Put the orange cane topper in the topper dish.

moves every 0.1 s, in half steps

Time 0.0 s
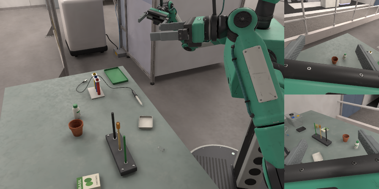C535 R504587537453517413412481544110e580646623 L504552403405515528530509595110e579612328

R502498501 L504498501500500500460
L496506501499500497460
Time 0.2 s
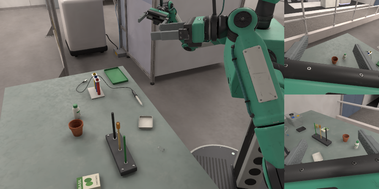C535 R504587537453517413412482544110e580646623 L504552403405515528530509595087e579612328

R504498501 L485516499500498494460
L476542502500496487474
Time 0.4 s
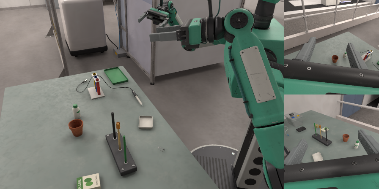C535 R504587537453517413412482544110e580645623 L502555403406518527529508595056e579611328

L471570509499494480500
L469592515497492473500
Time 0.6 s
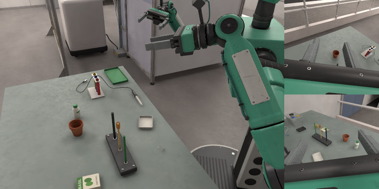C535 R504587537453517413412482544110e580645623 L498564404407526525527507596050e580611328

L471602517497490471500
L472604518497490471500
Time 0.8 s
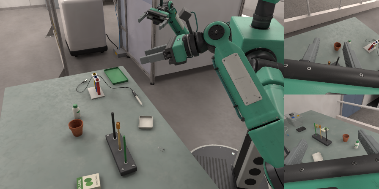C535 R504587537453517413412482544110e580645623 L494576406409537521524505597050e580609328

L476604519497492471500
L478606520498492470500
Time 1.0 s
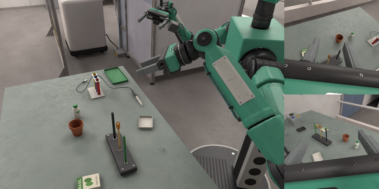C535 R504587537453517413412482544110e580645623 L492584408412544519523504597050e581605327

L478606520498490470500
L476604519497490471500e496390505
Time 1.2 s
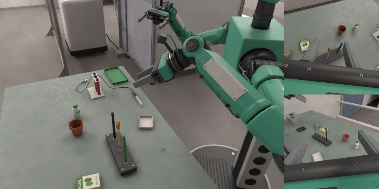C535 R504587537453517413412482544110e580645623 L488599410419556514518502598050e581596327

L476604519497492471500
L477606517498492470500
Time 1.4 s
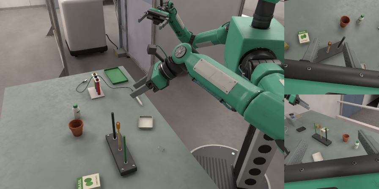C535 R504587537453517413412482544110e580645623 L485611412425565511515501599050e580584329

L475604517500492470500
L475598517499492472500
